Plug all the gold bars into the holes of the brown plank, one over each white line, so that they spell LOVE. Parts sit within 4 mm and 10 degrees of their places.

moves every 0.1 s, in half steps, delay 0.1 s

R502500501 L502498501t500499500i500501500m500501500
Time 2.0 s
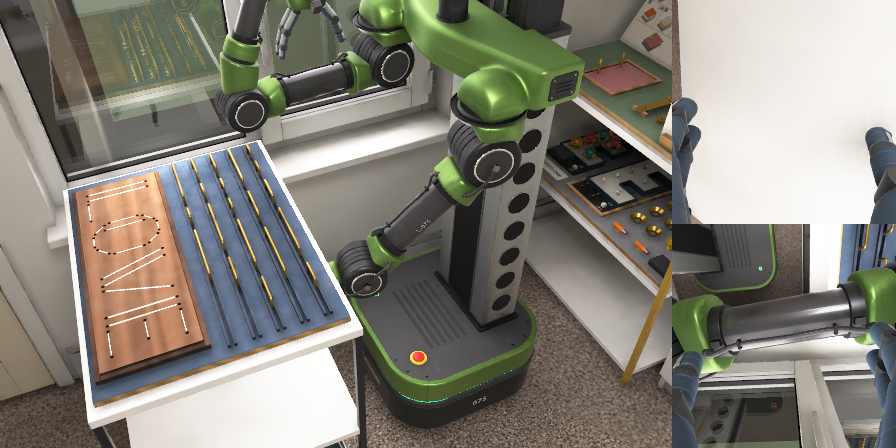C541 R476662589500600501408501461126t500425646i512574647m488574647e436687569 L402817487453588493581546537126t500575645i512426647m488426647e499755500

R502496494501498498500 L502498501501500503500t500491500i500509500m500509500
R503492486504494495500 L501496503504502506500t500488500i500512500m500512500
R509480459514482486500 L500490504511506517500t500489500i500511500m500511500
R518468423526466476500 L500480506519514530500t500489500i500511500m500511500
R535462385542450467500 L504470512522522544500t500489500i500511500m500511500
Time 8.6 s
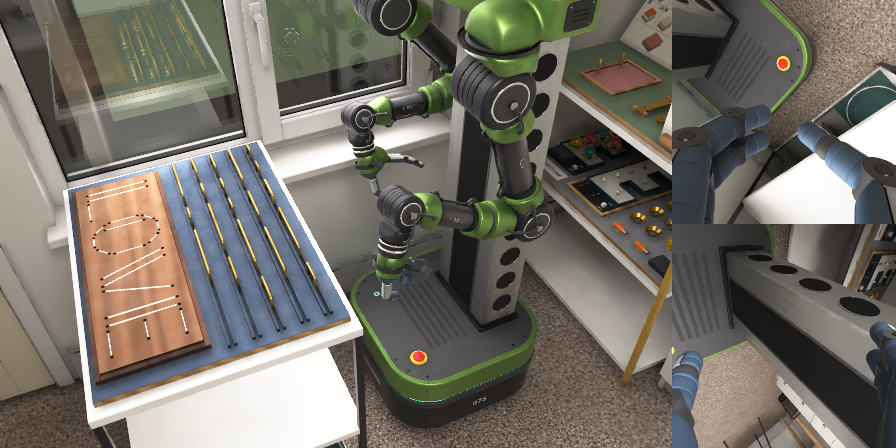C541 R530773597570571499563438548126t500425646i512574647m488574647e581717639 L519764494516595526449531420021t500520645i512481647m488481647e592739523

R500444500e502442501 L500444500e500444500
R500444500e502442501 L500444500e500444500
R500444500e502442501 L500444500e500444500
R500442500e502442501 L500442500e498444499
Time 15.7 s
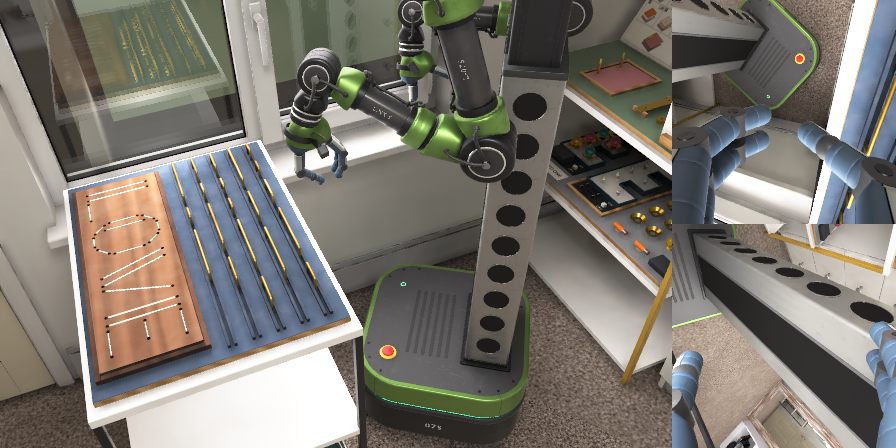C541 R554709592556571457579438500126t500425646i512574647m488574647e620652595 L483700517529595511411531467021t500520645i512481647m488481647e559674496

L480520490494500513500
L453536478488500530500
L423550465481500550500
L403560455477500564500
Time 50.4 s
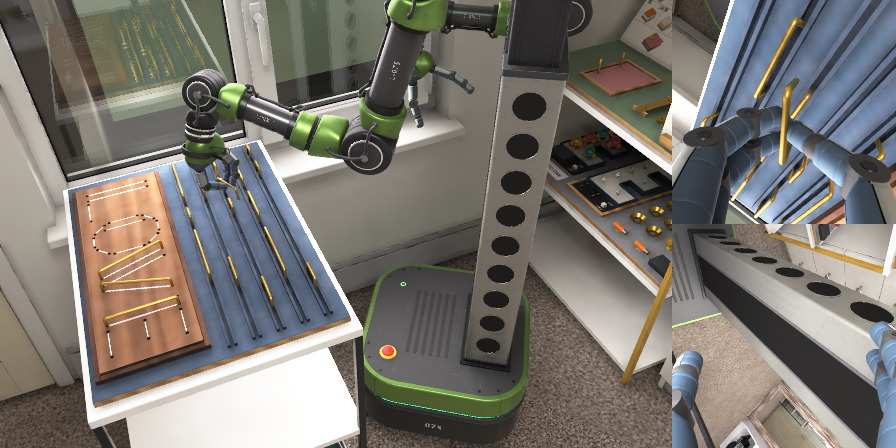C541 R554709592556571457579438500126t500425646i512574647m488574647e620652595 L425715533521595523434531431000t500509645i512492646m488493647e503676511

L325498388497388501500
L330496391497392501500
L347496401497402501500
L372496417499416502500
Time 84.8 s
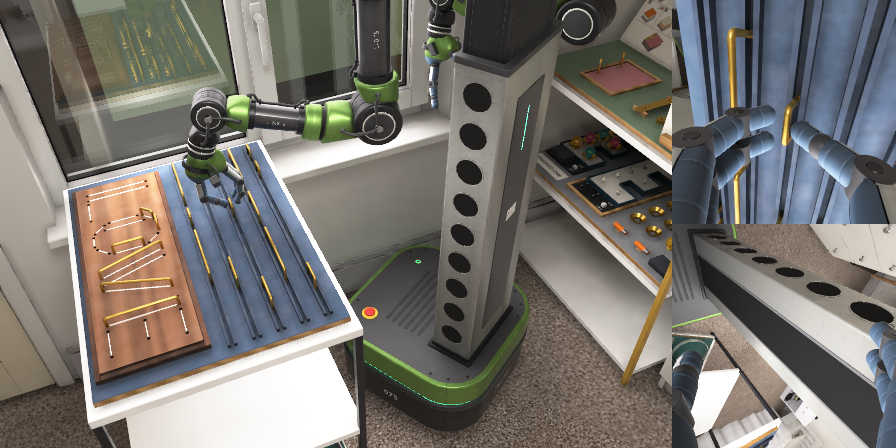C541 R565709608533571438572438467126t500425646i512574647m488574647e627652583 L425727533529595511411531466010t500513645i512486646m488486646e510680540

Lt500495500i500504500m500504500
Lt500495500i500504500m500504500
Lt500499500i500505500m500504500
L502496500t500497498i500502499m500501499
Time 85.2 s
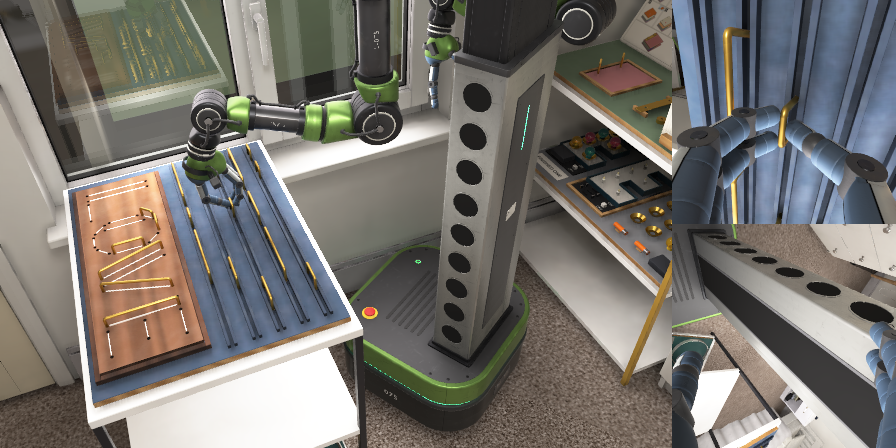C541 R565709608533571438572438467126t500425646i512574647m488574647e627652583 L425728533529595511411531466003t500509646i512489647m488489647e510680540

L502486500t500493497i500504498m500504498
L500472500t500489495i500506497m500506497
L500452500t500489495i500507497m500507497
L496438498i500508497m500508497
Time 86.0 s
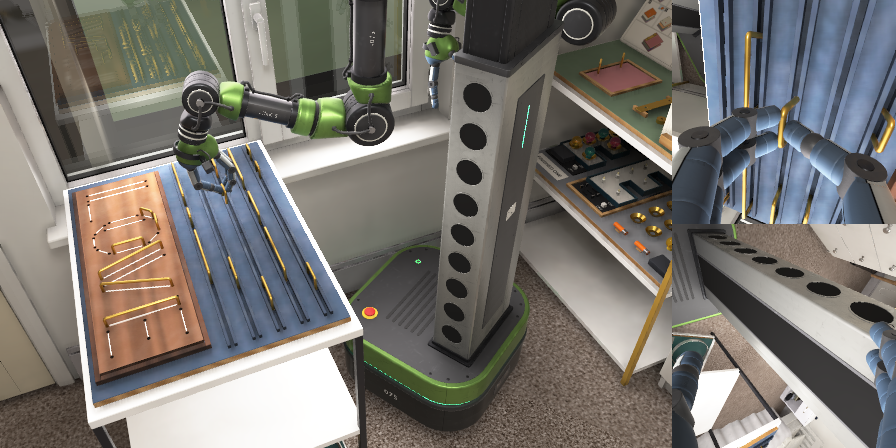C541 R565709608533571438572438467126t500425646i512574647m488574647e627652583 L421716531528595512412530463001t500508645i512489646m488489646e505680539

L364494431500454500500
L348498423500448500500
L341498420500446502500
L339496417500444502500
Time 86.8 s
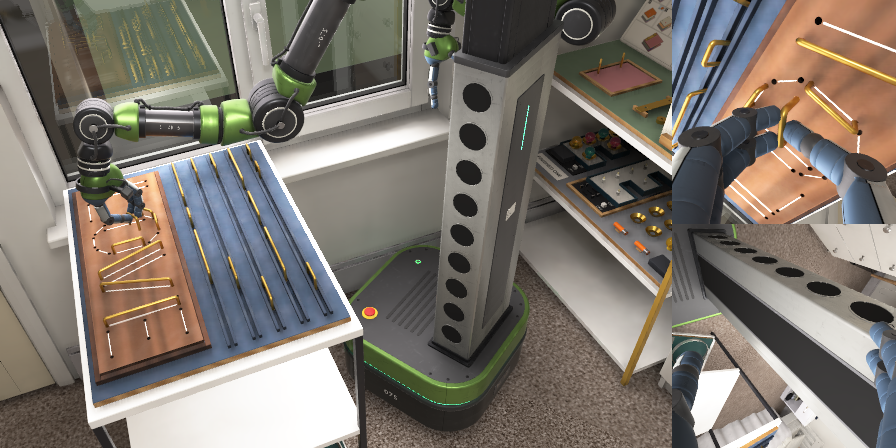C541 R565709608533571438572438467126t500425646i512574647m488574647e627652583 L376715509519595525443532424001t500508645i512489646m488489646e459667528

L417496457498470502500
L451496476498482502500
L477498489
L492498497500496502500
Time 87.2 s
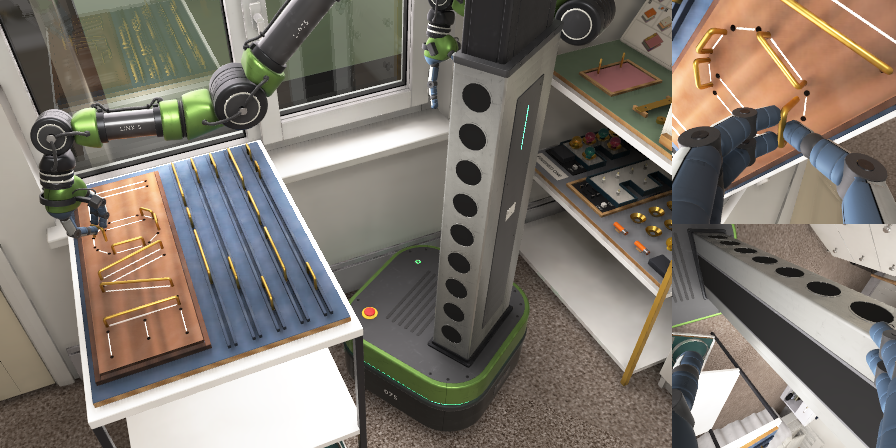C541 R565709608533571438571438467126t500425646i512574647m488574647e626652583 L360715501514595528459531414001t500508645i512489646m488489646e443655523

hold
hold
hold
L502512498504500499500
L502524496508500497500t500491496i500509496
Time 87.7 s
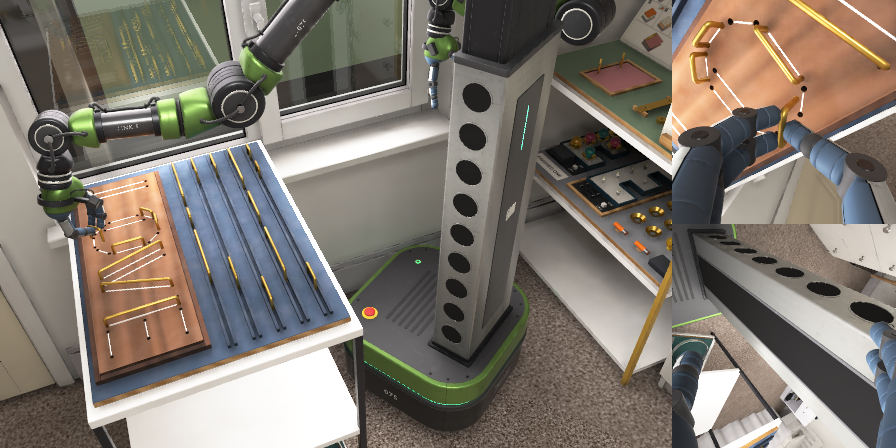C541 R565709608533571438572438467126t500425646i512574647m488574647e626652583 L359715500513595528461531413001t500508645i512489646m488489646e442654522

L502536496510500497500
L502538496508500497500
L502534498
L502526498
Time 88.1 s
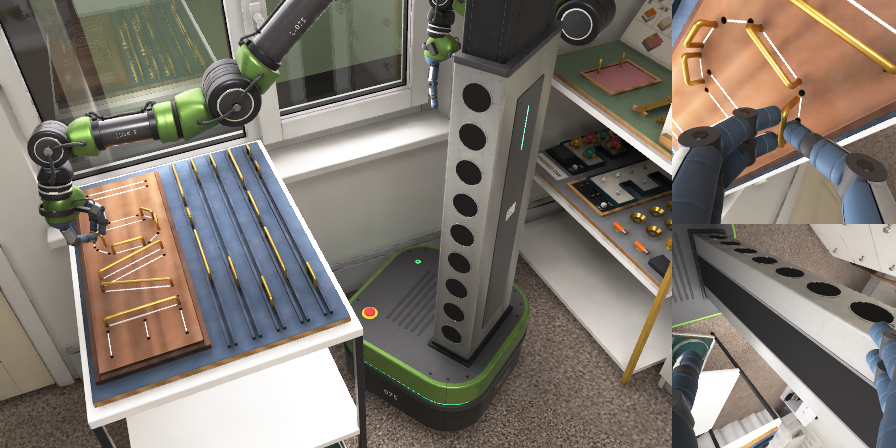C541 R565709608533571438572438467126t500425646i512574647m488574647e626652583 L359720500515593533461536415001t500508645i512490646m488489646e440651521

L502520500
L502514500
L502510500
hold
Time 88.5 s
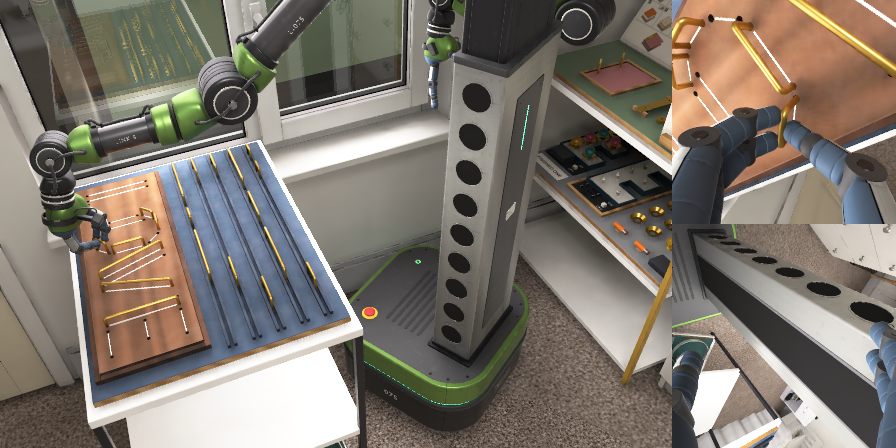C541 R565709608533571438572438467126t500425646i512574647m488574647e626652583 L359724500515593533461537415001t500508645i512490646m488489646e439650520

hold
Lt500492497m500509497
hold
hold
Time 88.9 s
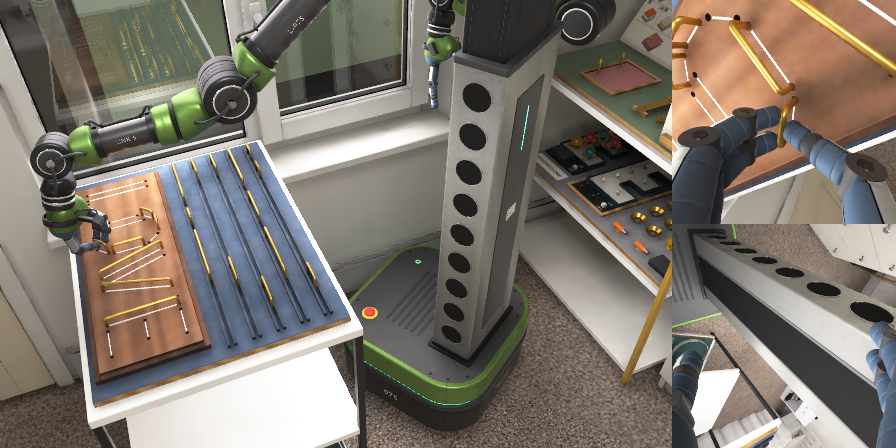C541 R565709608533571438572438467126t500425646i512574647m488574647e626652583 L359724500515593533461537415001t500508645i512490646m488489646e438650520

Lt500496498i500504498m500504498
Lt500499500i500500501m500499500
L502500500t500501500i500498500m500498500
L502498500t500503500i500497500m500497500
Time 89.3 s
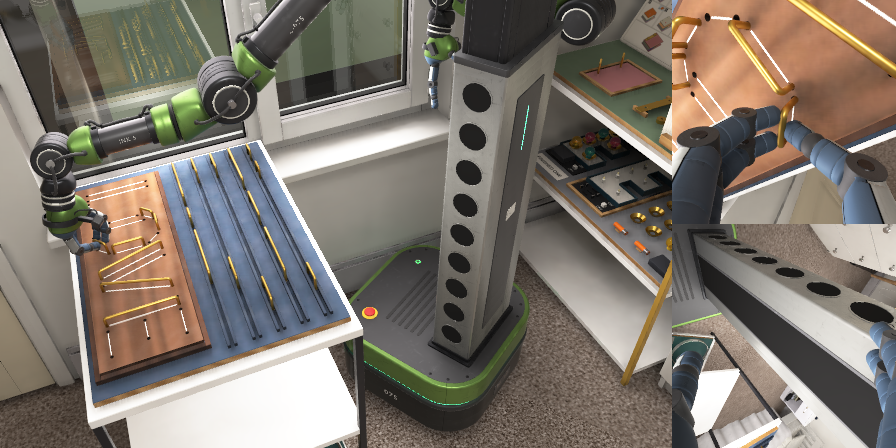C541 R565709608533571438572438467126t500425646i512574647m488574647e627652583 L359724500515593533461536415003t500508645i512489647m488488646e438650520

L500488498t500503500i500497500m500497500
L499478494i500498500
Lt500504500i500499500m500499500
L500486496m500501500
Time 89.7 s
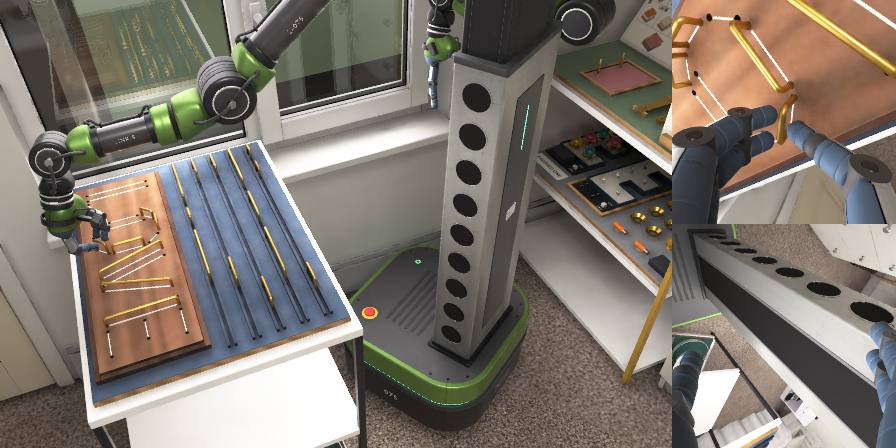C541 R565709608533571438572438467126t500425646i512574647m488574647e626652583 L358724499515593533461536415008t500511645i512486647m488485646e438650520

Lt500503500m500501500
hold
Lt500501500
hold
L503496504491500505500t500495500i500505500m500505500
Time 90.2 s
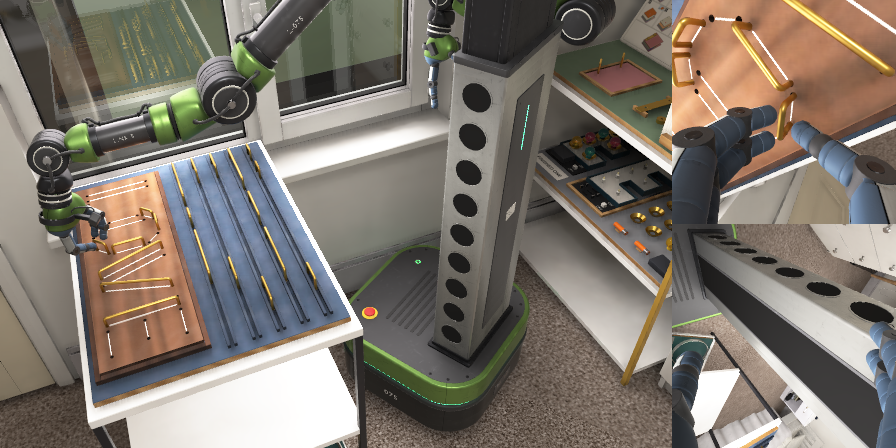C541 R565709608533571438572438467126t500425646i512574647m488574647e626652583 L358722499515593533461536415012t500515645i512486646m488486646e438649519

L507494509474500511500t500495500
L509494511468500514500m500505500
L507496509t500495500i500505500m500505500
L505502505487500506500t500495500i500505500m500505500
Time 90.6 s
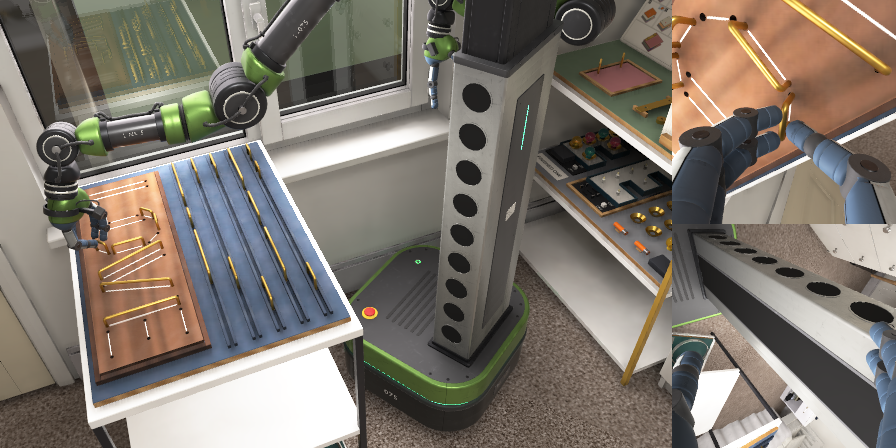C541 R565709608533571438572438467126t500425646i512574647m488574647e626652583 L358722499511596524460526412003t500510645i512490646m488490647e443655523

L504512502i500505500m500505500
L502520502t500497499i500503499m500503499
L504530502t500496498i500504498m500504498
L506530503i500503498
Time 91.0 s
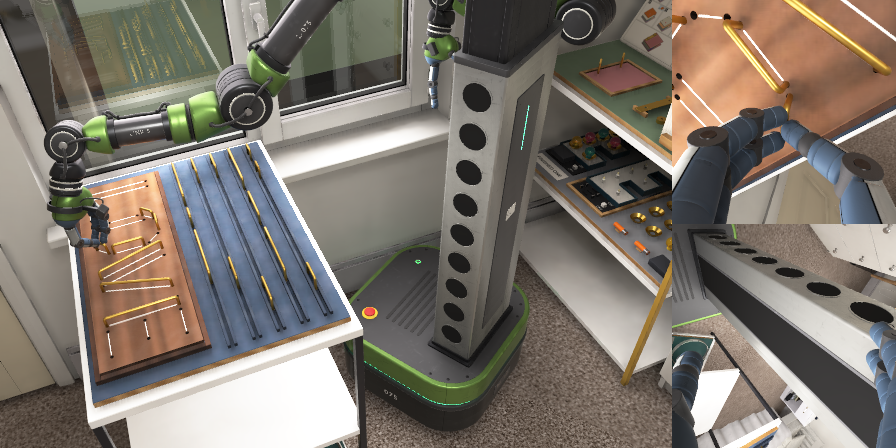C541 R565709608533571438572438467126t500425646i512574647m488574647e627652583 L359723500508598519459520411000t500506645i512494647m488494647e445657525

L506524503
hold
Li500504499
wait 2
L504506500t500499499i500502499m500502499
L504498500t500501500i500501500m500501500
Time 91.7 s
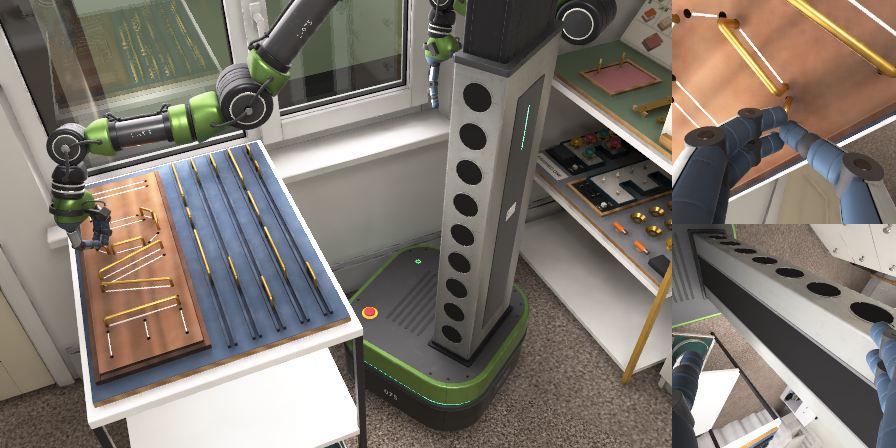C541 R565709608533571438572438467126t500425646i512574647m488574647e627652583 L359725500508598518459520411000t500505644i512493646m488494646e445657525

L506486503t500502500i500499500m500498500
L509476505500504500500t500503500i500497500m500497500
L524466515496512501500t500504500i500495500m500495500
L549462530489524507500t500509500i500491500m500492500
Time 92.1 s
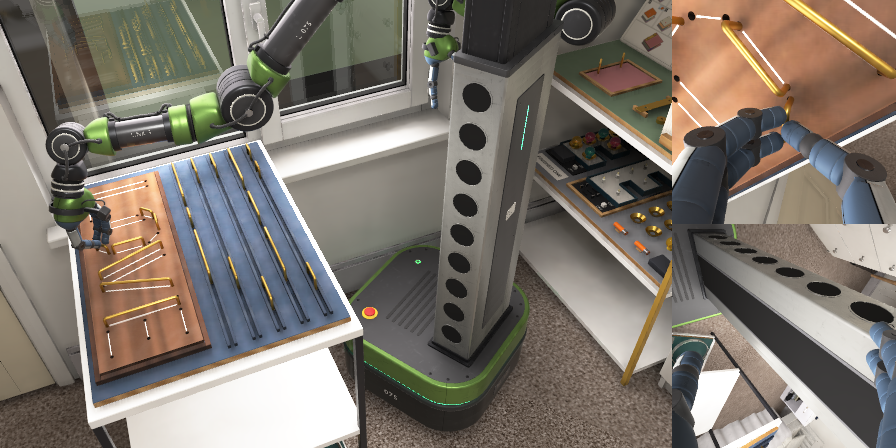C541 R565709608533571438571438467126t500425646i512574647m488574647e627652583 L359724500508598519459520411000t500507644i512493646m488492646e446658525

L586472553480542512500t500511501i500490501m500490501
L622486574473560519500
L652498592470574527500t500506501
L669506600468582530500
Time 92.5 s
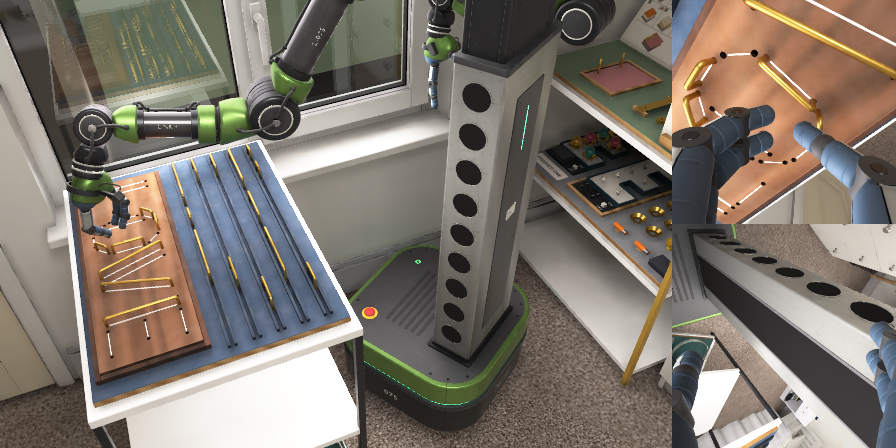C541 R565709608533571438571438467126t500425646i512574647m488574647e626652583 L367719505506599511446513417014t500516645i512484646m488485646e462669531

L665512595474580533500
L647516583478572532500
L605518560487552525500
L566518538492534515500
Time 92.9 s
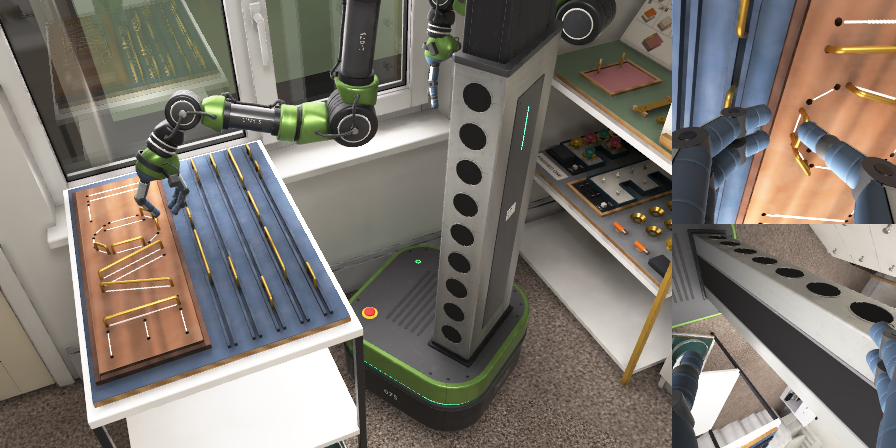C541 R565709608533571438572438467126t500425646i512574647m488574647e627652583 L395721521488599493413487452021t500520645i512482647m488482647e502680539

L532512520
L513508510
hold
hold
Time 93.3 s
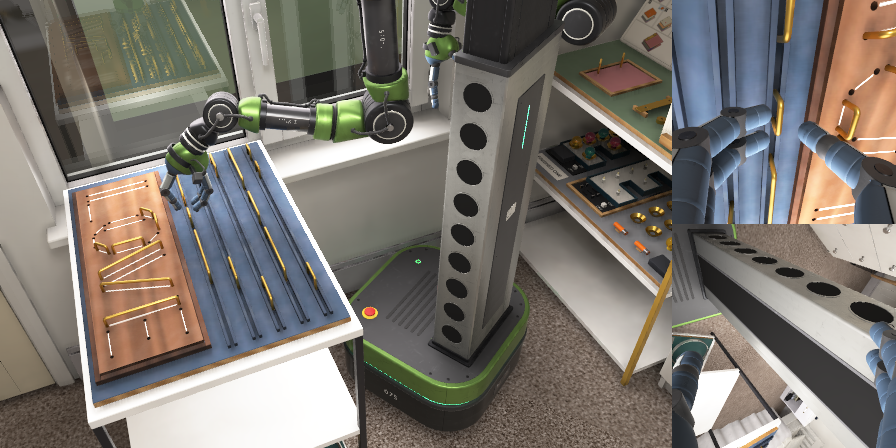C541 R565709608533571438572438467126t500425646i512574647m488574647e627652583 L403723526481598492409479465021t500520645i512482647m488482647e516679540

hold
L500512500t500497500i500504500m500504500
L498524500t500495500i500506500m500506500
L498528500t500495500
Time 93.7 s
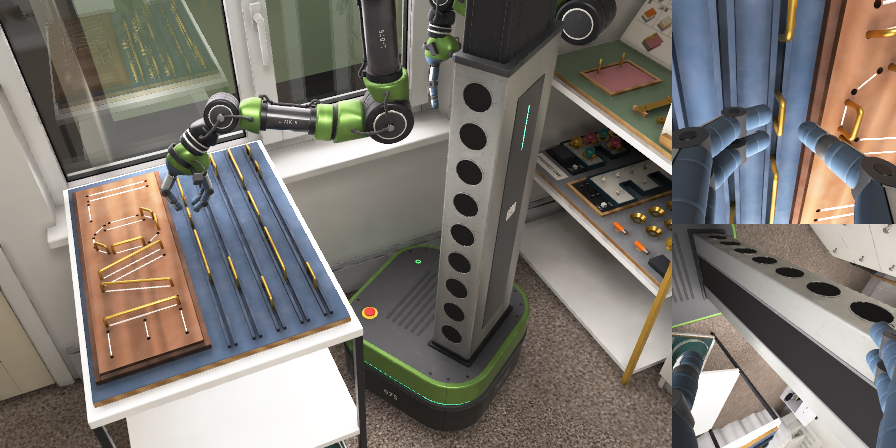C541 R565709608533571438572438467126t500425646i512574647m488574647e627652583 L403724526481598492408479466019t500519646i512483647m488483647e516679540

L498524500t500495500i500506500m500506500
L500514500t500495500i500506500m500506500
Lt500495500i500506500m500506500
Lt500495500i500506500m500506500
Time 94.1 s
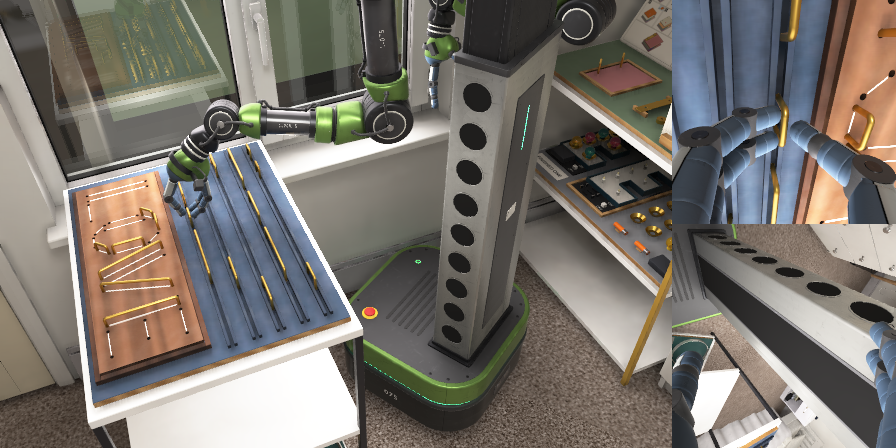C541 R565709608533571438572438467126t500425646i512574647m488574647e627652583 L403728526481598492408479466006t500513646i512490647m488490647e515679540

Lt500499499i500501499m500501499
Lt500495498i500504498m500504498
L500498500t500491496i500506497m500506497
L500486500t500489495i500508496m500508496
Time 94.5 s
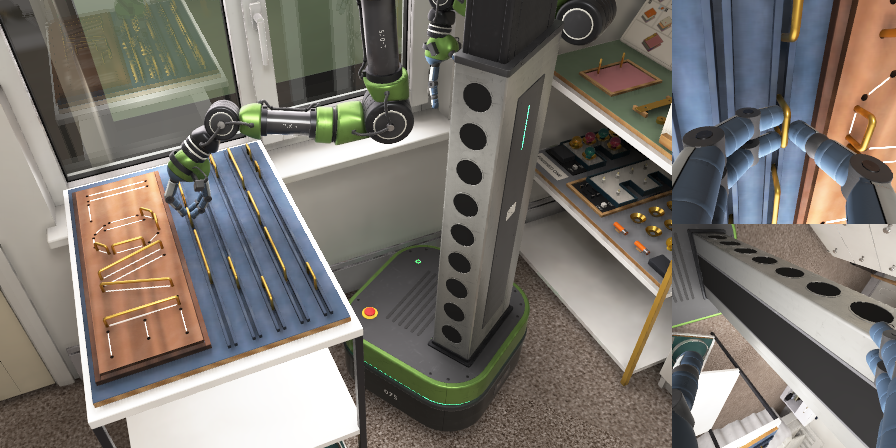C541 R565709608533571438572438467126t500425646i512574647m488574647e627652583 L403728526481598492408479466003t500511645i512492647m488492647e516679540

L500470500
L500452500i500509496m500509496
L494438499
L475438493
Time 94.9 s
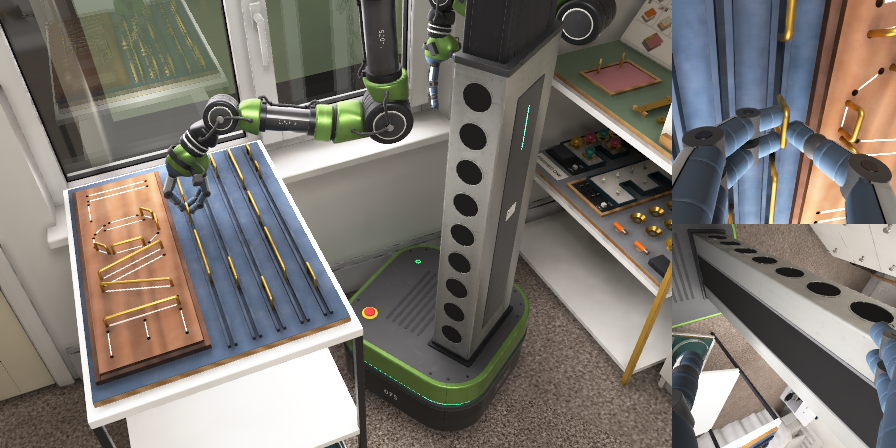C541 R565709608533571438572438467126t500425646i512574647m488574647e627652583 L403724526481598492408479466001t500510645i512492646m488492646e515679540

L448446481
L402466466
L361482450
L326492440
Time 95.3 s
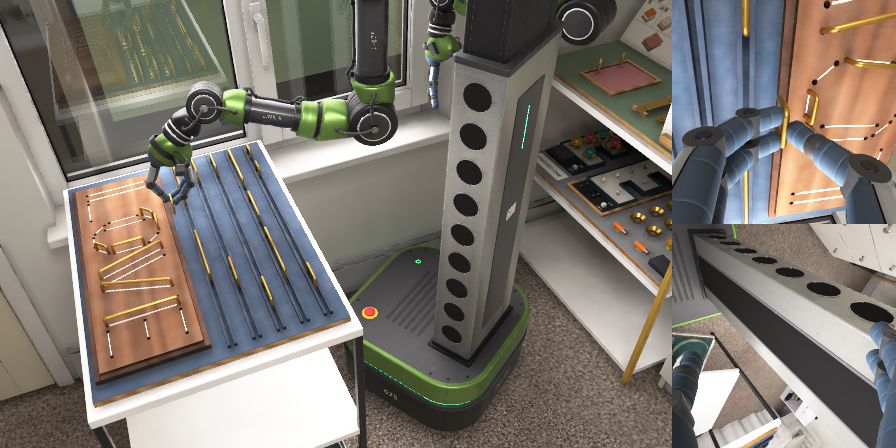C541 R565709608533571438572438467126t500425646i512574647m488574647e627652583 L393715523481598492408479466001t500510645i512492646m488492646e507680539

L311496434
L322496437
L348496445
L394496461
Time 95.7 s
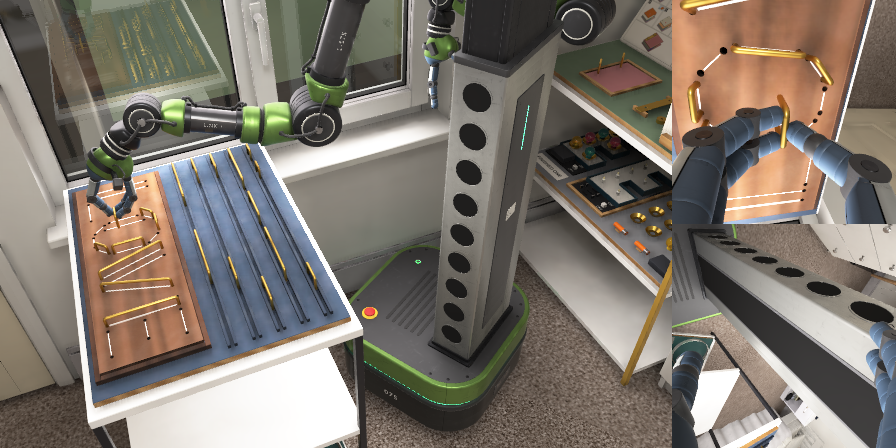C541 R565709608533571438572438467126t500425646i512574647m488574647e627652583 L364715513482598493408480466001t500510645i512492646m488492646e478676536

L436496476
L471496488
hold
hold
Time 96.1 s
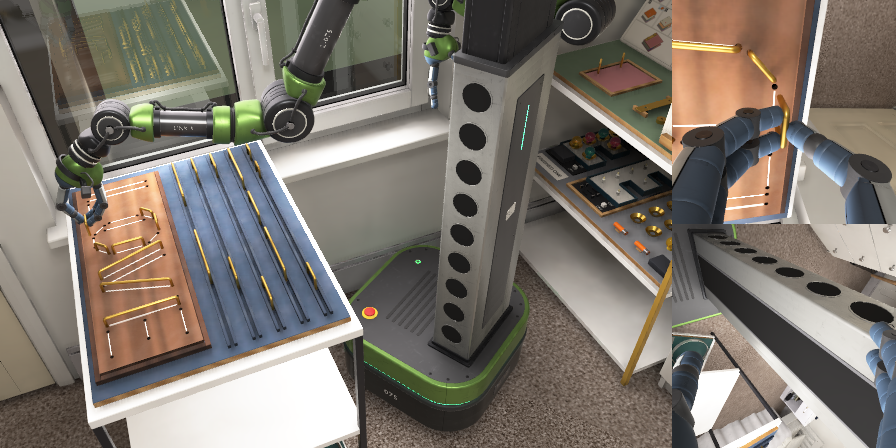C541 R565709608533571438572438467126t500425646i512574647m488574647e627652583 L352715509481598493408480466001t500510645i512492646m488492646e464671533

L502498500500500502500
hold
hold
L502512500502500498500
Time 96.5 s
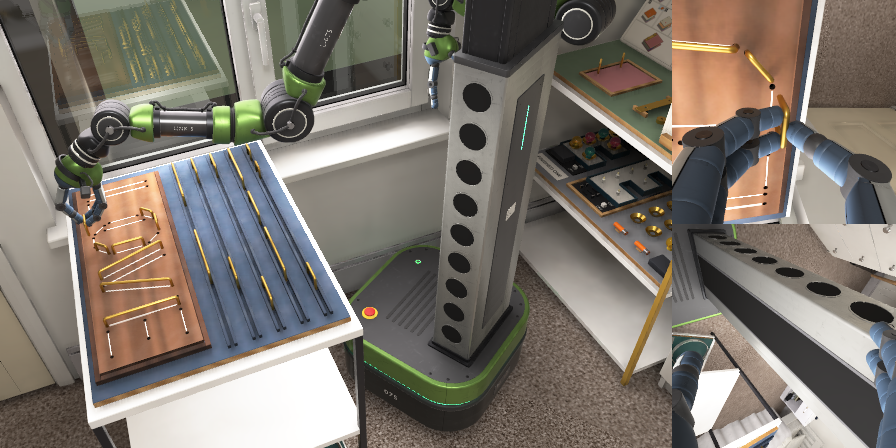C541 R565709608533571438572438467126t500425646i512574647m488574647e627652583 L352715508481598492408479466001t500510645i512492646m488492646e464671533

L502524500502500496500
L502534500
L502538500502500496500
L502532500
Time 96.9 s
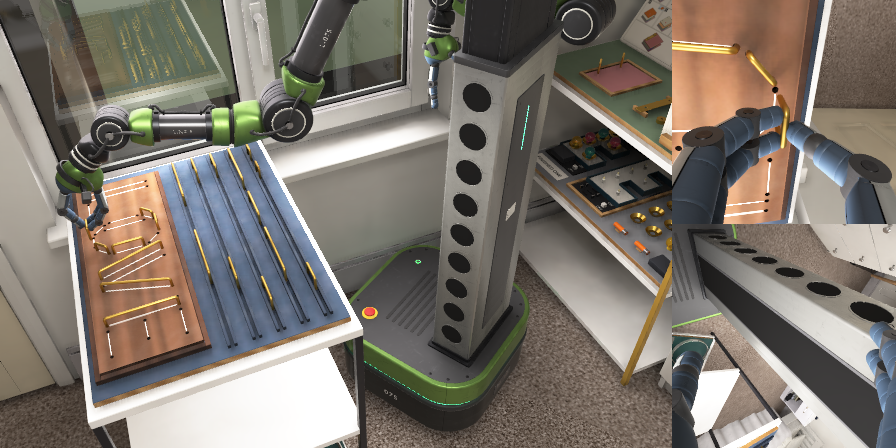C541 R565709608533571438572438467126t500425646i512574647m488574647e627652583 L352719508482598494408481465001t500510645i512492646m488492646e464670532

L502526500
L502520500
L502516500
hold
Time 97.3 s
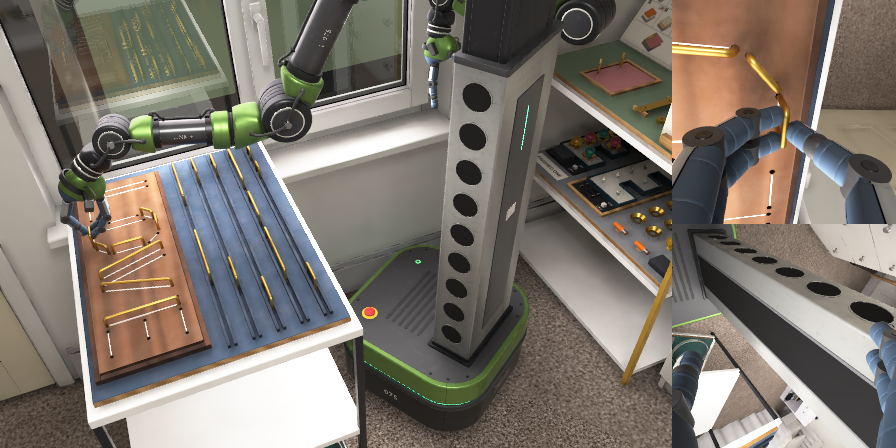C541 R565709608533571438572438467126t500425646i512574647m488574647e627652583 L352723508483598494408482465001t500510645i512492646m488492646e463670532

hold
hold
Lt500493497i500507497m500507497
Lt500498499i500502499m500502499
